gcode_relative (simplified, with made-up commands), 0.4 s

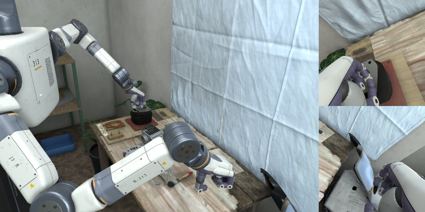R 648 -255 253, 4 1 -100, 92 40 5, 22, tips 16 21 107, 17 73 108, 6 44 74, -10 40 66, -22 39 60. L 385 519 122, -3 -19 -98, -75 -64 15, 0, tips 17 -39 106, 20 -51 108, 7 -43 69, -10 -41 61, -21 -40 55. Base. Camera 499 -807 764, 0 91 -42, 100 -1 0

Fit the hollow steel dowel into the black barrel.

T1 G91 G1 X0.0 Y0.0 Z0.0 A0.0 B0.0 C0.0 S22.6
T2 G91 G1 X3.0 Y-4.2 Z-1.1 A-8.6 B0.8 C-10.5 S0.4
